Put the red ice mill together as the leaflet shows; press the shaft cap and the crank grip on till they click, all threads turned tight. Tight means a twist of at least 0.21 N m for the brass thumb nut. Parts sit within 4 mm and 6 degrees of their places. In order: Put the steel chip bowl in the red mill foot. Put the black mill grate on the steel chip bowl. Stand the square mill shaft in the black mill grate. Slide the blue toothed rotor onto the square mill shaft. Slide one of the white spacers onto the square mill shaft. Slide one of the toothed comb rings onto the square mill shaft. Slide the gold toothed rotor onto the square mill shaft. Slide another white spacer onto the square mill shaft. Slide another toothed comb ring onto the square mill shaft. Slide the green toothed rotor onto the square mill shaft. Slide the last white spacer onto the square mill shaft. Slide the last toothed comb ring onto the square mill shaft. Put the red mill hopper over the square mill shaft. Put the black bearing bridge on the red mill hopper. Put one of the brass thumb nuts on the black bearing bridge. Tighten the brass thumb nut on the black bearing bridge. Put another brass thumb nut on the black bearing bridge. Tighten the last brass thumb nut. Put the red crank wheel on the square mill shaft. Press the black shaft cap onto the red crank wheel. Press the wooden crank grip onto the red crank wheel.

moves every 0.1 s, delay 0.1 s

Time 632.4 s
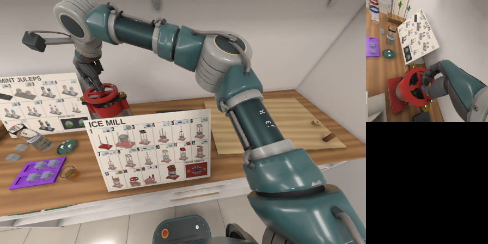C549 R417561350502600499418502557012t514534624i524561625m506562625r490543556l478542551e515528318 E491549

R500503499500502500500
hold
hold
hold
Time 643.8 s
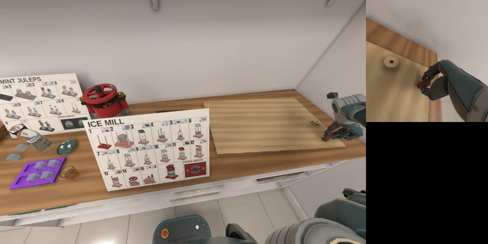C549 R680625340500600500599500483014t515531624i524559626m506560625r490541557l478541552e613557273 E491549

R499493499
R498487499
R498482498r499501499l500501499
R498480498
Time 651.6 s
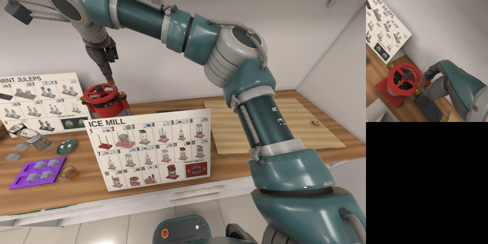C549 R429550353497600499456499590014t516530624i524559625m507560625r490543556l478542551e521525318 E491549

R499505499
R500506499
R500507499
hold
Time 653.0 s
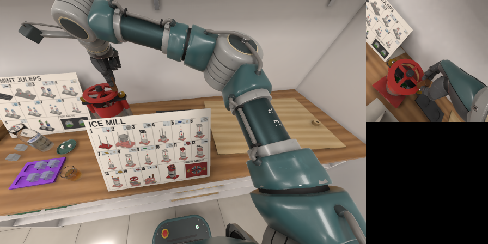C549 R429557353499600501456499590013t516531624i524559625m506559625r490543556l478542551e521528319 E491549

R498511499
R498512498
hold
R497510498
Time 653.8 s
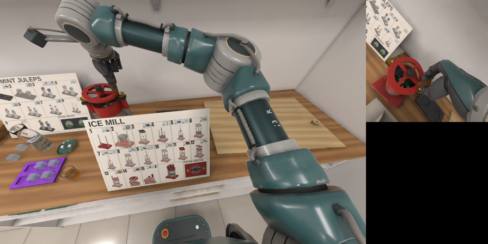C549 R429559354499600501457499590013t515531624i524558625m506559625r490543556l478542551e520529320 E491549

hold
hold
R497503497
R497497497
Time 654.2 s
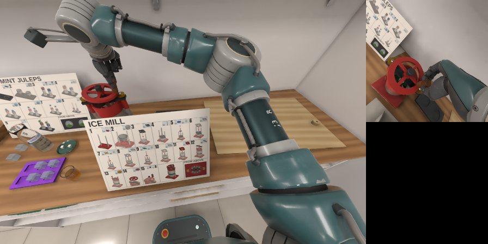C549 R429559354499600501457499590013t515530624i524558625m506559625r490543556l478542551e520529320 E491549

R497492497
R498490497
R499492498
hold
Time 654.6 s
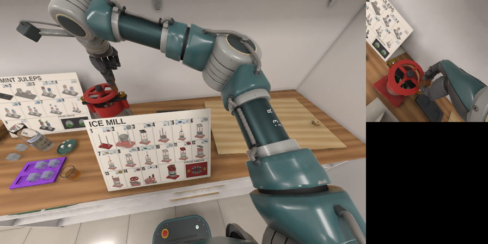C549 R429556353500600500456500590013t516531624i524559625m506559625r490543556l478542551e520528319 E491549

hold
R500499498
R500502498e501499500
R500504498
R500504498
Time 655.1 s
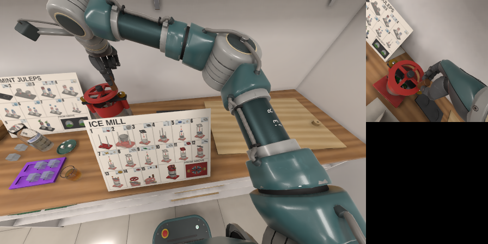C549 R429556353500600500456500590013t516531624i524559625m506559625r490543556l478542551e520527319 E491549

hold
hold
hold
hold
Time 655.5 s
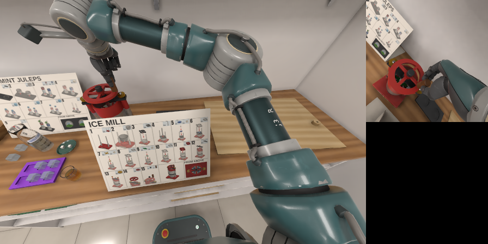C549 R429557353500600500456500590013t516531624i524559625m506559625r490543556l478542551e520528319 E491549

Rt502521493i498489496m500491497
Rt501507498i499496499m500497499
Rt500499500i500501500m500501500
Rt500499500i500501500m500501500
Rt500499500i500502500m500502500
Rt500498500i500503500m500502500
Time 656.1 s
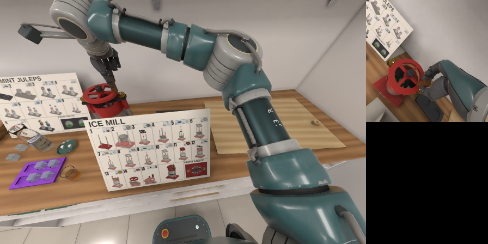C549 R429557353500600500456500590017t516529624i524560626m506561625r490543556l478542551e520528319 E491549

Rt500495500i500507500m500506500r500499501l500499501
Rt500491500i500511500m500511500r500500503l501498505
Rt500494500m500509500r500499504l500499503
Rr500499503l501498505
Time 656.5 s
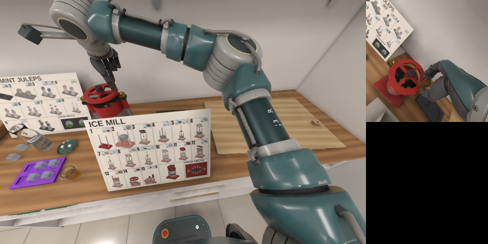C549 R429558353500600500456500590029t515524624i524567626m506567625r490542557l478541552e520528319 E491549

Rr500497504l500500503
Rr500498504
R500498499t500501500l500500502
R500492499r500500502
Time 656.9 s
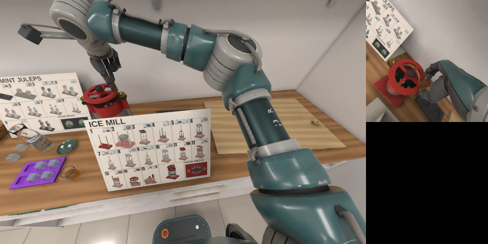C549 R429558353500600500456500590037t515521624i524572626m506572625r490540563l478540557e520528319 E491549

R500483498r500500502
R505473496l501500501
R512468493
R527475488r500501501l501499501
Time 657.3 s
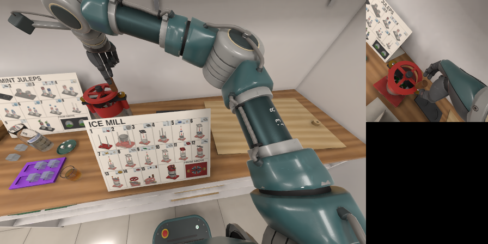C549 R429552352500600500456500590036t515521624i524572626m506573625r490540565l478540559e520525318 E491549

R539486483e538493502
R547494482e547497502
R547495481e547500500
R545496481e544502498
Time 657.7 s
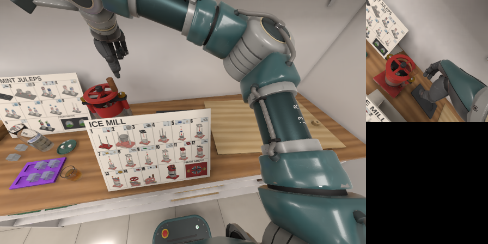C549 R443545347499600500456499590036t515522624i524572626m506573625r490540566l479539560e534521319 E491549

R542496482e541502496
R533497485
R523498489
R511499494
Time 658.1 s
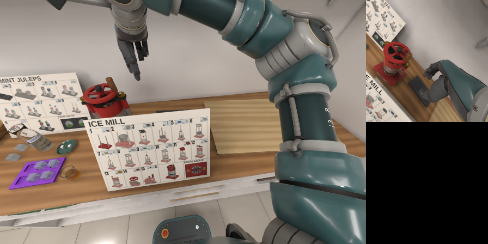C549 R460543340499600500456499590036t515522624i524572626m506573625r490540566l479539560e550522317 E491549

hold
hold
hold
R499500498
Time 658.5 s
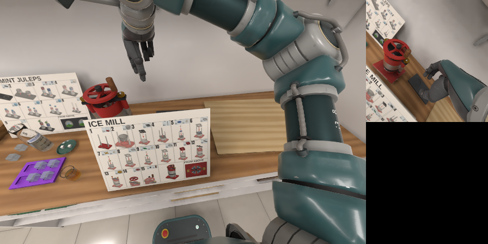C549 R463543339499600500456500590036t515522624i524572626m506573625r490540566l479539560e553522317 E491549

hold
hold
R498500498
hold
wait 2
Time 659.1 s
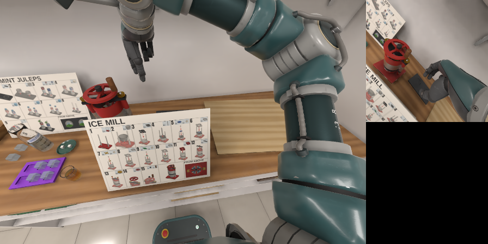C549 R463543339500600500456500590036t515522624i524572626m506573625r490540566l479539560e552522317 E491549

hold
hold
hold
hold
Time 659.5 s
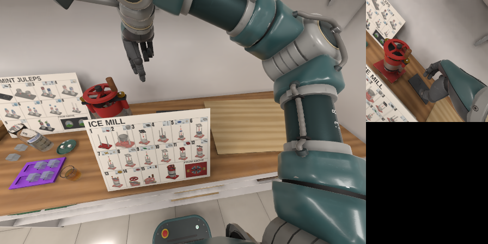C549 R463543339500600500456500590036t515522624i524572626m506573625r490540566l479539560e552522317 E491549

hold
hold
hold
hold
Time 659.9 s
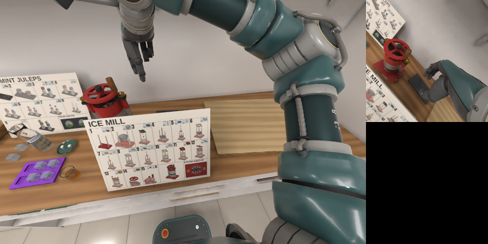C549 R463543339500600500456500590036t515522624i524572626m506573625r490540566l479539560e553522317 E491549

done
